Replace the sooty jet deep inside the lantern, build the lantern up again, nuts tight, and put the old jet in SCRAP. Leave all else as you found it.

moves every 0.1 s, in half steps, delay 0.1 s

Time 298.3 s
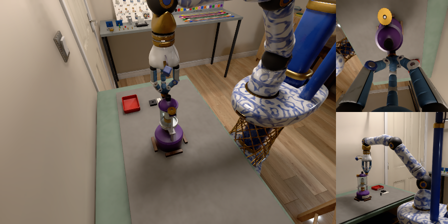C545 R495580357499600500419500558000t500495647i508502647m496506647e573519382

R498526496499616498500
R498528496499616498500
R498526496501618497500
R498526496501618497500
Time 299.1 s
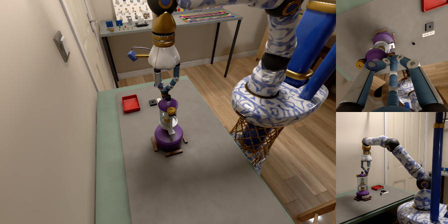C545 R495580356499600499564501577000t500495647i509500647m498506646e574521375

R499526498501528497500
hold
hold
hold
R497498499i488497495m508492495
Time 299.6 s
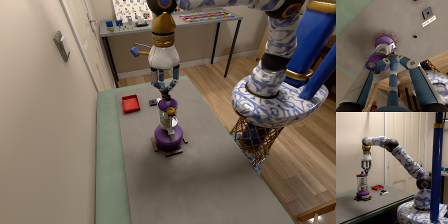C545 R495580356499600499573501569000t500495647i509500647m498506646e575522375

R498490501501498497500t500502498i493500497m502495497
R502476508502478499500t500493499i502505499m493500499
R507464517500454500500t500487499i509508499m486504499
R505472529500432500500t500487500i509508500m486505500
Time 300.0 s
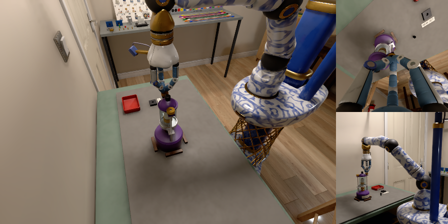C545 R495577357500600500564500577002t500490646i509504646m494505646e574521377

R506488545500420500500
R510506552500412500500
R509518554500410500500
R509528550502408499500
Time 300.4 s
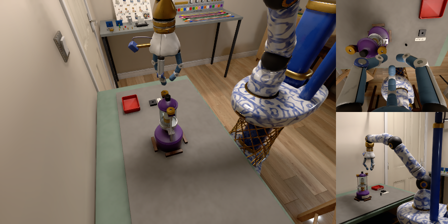C545 R497575367500600499510501600025t500479647i518510647m482510646e577515384

R507534546503408501500
R507538542501408502500
R507544537500408500500
R505548534502408499500
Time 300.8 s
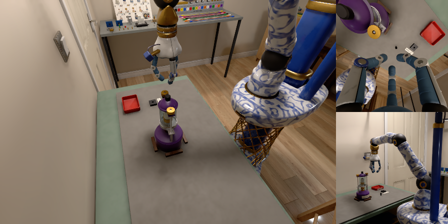C545 R498583376500600500445500584026t500479647i518510647m482511646e578512391

R505550529500408500500
R505550527500408500500
R505552525501408502500
R503554521501408502500
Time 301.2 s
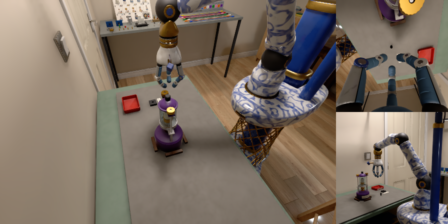C545 R499594382500600500405500530026t500479647i518510647m482511646e577511395

R502554517500408500500
R501556513502410499500
R502558512503408501500
R503558510500408500500
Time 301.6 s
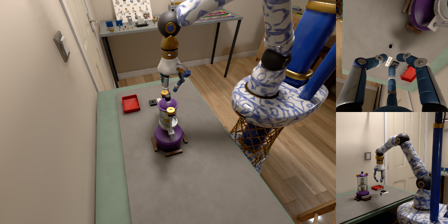C545 R499606386500600500407500464026t500479647i518510647m482511646e574512398

R502556508500408500500
R498556505500408500500
R499556503501412502500
R501544502501436502500
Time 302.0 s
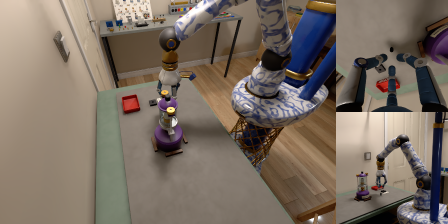C545 R500618388500600500450500413026t500479647i518510647m482511646e569515401

R501530502500462500500
R500516500500482500500
R500504500500494500500
hold
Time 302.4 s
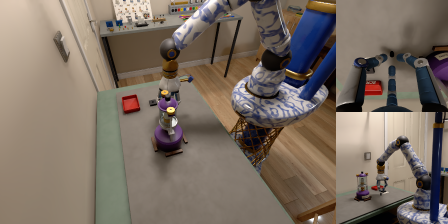C545 R500624388500600500474500403026t500479647i518510647m482511646e567516401

hold
R498512501
R498524501
R498532501
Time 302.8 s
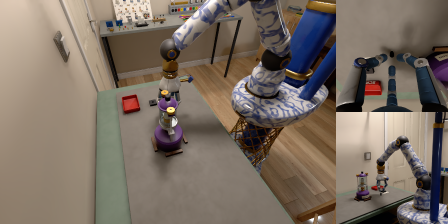C545 R500625388500600500474500404026t500479647i518510647m482511646e566517401

R500532500
R500526500
R500520500
R500510500
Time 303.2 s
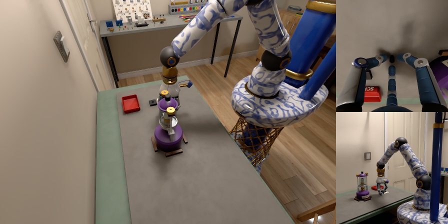C545 R500632388500600500474500404026t500479647i518510647m482511646e563519401

hold
hold
Rt500505500i495497500m504498500
hold
Rt500505500i495497500m504498500
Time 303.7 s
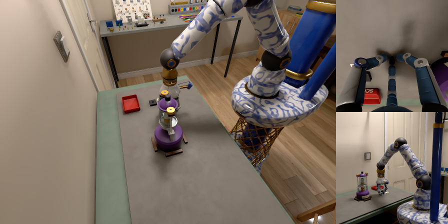C545 R500632388500600500474500404021t500482647i516509647m483510646e563519401

Rt500505500i495497500m504498500
Rt500505500i495497500m504498500
Rt500505500i495497500m504498500
Rt500501500i498499499m504497500
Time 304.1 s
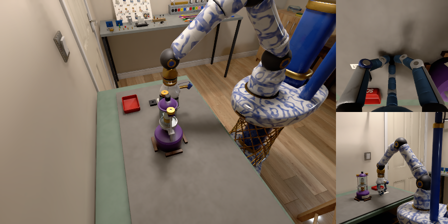C545 R500632388500600500474500404011t500487647i511506647m487508647e563519401

Rt500504497i494497496m505497497
Rt500508495i489494493m509494494
Rt500510495i487493492m511494493
Rt500508497i490494495m509495495
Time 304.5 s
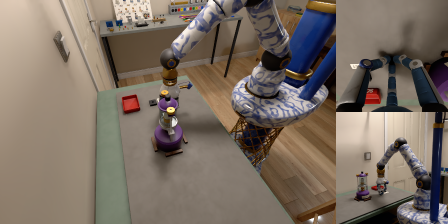C545 R500632388500600500474500404008t500488646i510505647m488507646e563519401

hold
hold
Rt500507496
hold
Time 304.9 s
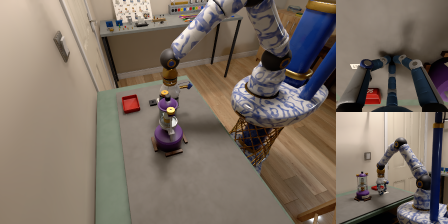C545 R500632388500600500474500404008t500489647i510505647m489507646e563519401

R498494501
R492484502
R476476506499498503500e501500497
R453474514500498504500
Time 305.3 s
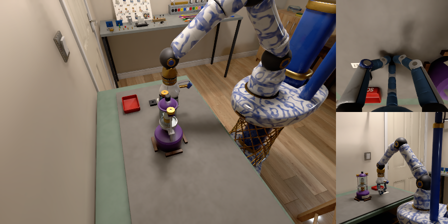C545 R498630388500600500474500404008t500488646i510505647m489507646e563519401

R428474519499498507500
R408474528500496509500
R400476530500496512500i489494494m509494495
R396480530500496512500t500509496i488494493m510493494
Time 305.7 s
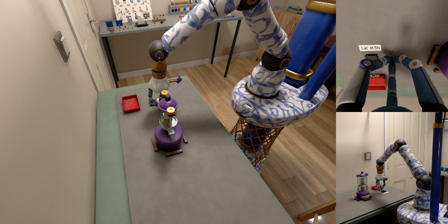C545 R482625393495600500476498403008t500488646i510505647m489507646e556525403

R396484530499496510500t500510495i486493492m512493493
R397488529500496509500i486493491
R410494527501498511500
R426500523500498509500
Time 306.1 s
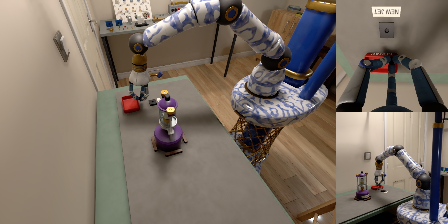C545 R460622398489599499479497402007t500489646i509505646m488507646e544539406

R449506514499498507500i487493492m513493492
R470512507
R488510502
R497506499t500507497i491495495m508495496
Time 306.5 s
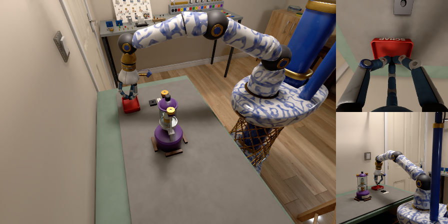C545 R450623401485599499480496402007t500488646i509505646m489507646e540548407

hold
hold
R500500500501500502500m509495495
hold
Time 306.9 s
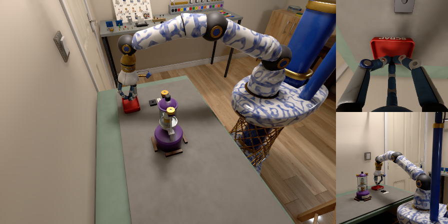C545 R450624401485599499480496402008t500488647i509505647m488507646e540548407

hold
R503514501
R505530502
R507532501
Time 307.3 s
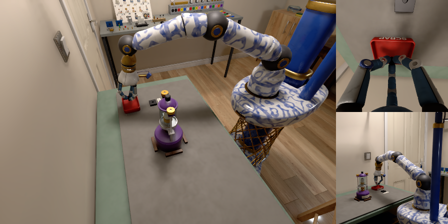C545 R450626401484599499480496402008t500488647i510505647m488507646e540547407

R506524499
R504512498
hold
hold
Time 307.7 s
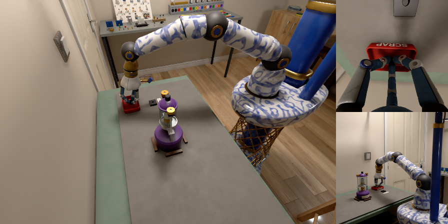C545 R451630401484599499480496402008t500488647i510505647m488507646e540547407

hold
R500500500
R500502500
R501506502
R500506500
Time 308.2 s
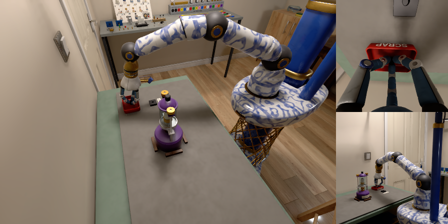C545 R451631401484599499480496402008t500488647i510505647m488507646e540548407

R500504500
R500504500
hold
hold
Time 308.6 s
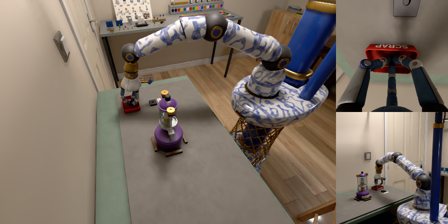C545 R451632401484599499480496402008t500488647i510505647m488507646e540548407

hold
Rt500504498i495497498m505497498
Rt500501500i499500500m501500500
Rt500499500i501500500m499500500
Rt500498500i501501500m499501500
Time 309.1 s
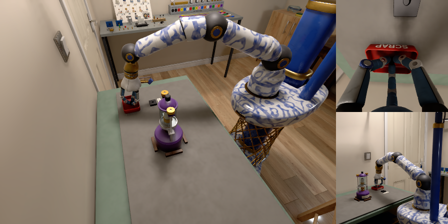C545 R451632401484599499480496402009t500488647i510506647m488507647e540548407

Rt500498499i502501499m498501499
Rt500497499i502501499m498501499
Rt500496500i505503500m496502500
Rm497502500
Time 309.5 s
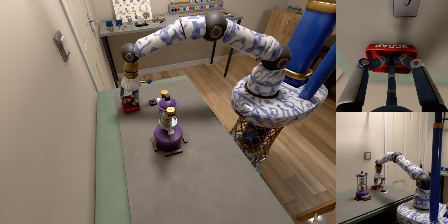C545 R451632401484599499480496402014t500485646i512507646m486508646e540548407

Rm499501500
Rt500499500i501501500
Rm501500501
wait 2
R500486500t500494500i505503500m495502500
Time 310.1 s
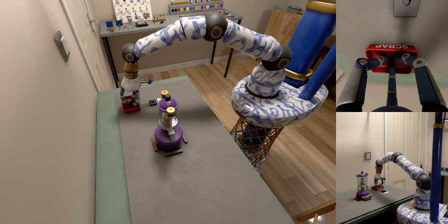C545 R451632401484599499480496402020t500482646i516509647m484510647e540548407

R500470500t500492500i507504500m493503500
R500460500
R503458501499500498500i503502500m497502500
R514456501
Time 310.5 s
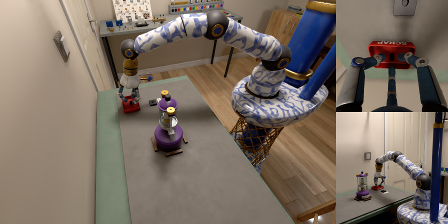C545 R451626401484599499480496402034t500474646i522512647m478512647e541546407

R529452502500500496500
R548444504501500493500
R559436504501500490500
R566430505500500488500
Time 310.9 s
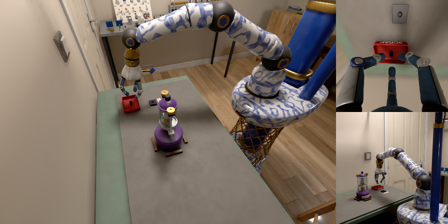C545 R458615402488599499480497402035t500474646i522513647m478513647e547534408

R571430504500500488500
R572434506500500488500
R569442505500500488500
R560454506501500490500
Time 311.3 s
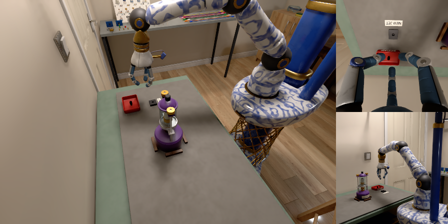C545 R473600403495600499480498402035t500474646i522513647m478513647e558522409

R550466504501500493500
R536480503501500493500
R522494502
hold
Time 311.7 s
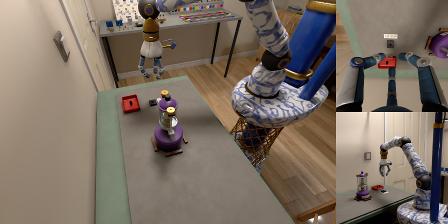C545 R483594404499600500480500402035t500474646i522513647m478513647e564517409

hold
hold
hold
hold
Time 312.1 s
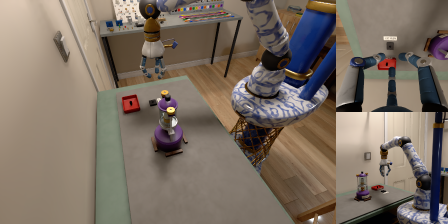C545 R483594404500600500480500402035t500474646i522513647m478513647e564517409

hold
hold
hold
hold
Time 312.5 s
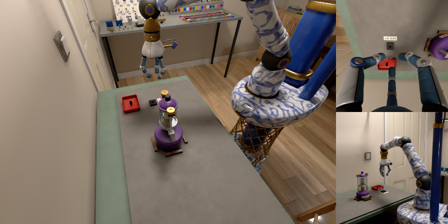C545 R483594404500600500480500402035t500474646i522513647m478513647e564517409

done
